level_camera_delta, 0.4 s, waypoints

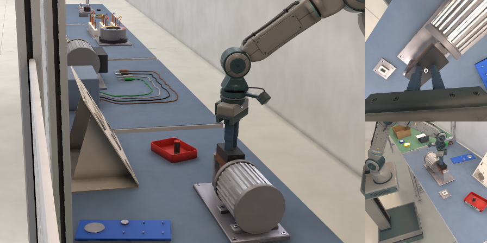R 145 558 1529, 0 100 0, -45 0 -89, 20. Base. Camera 1570, 1 31 95, 100 -3 0

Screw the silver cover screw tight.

R500500500500392500500 B500500500
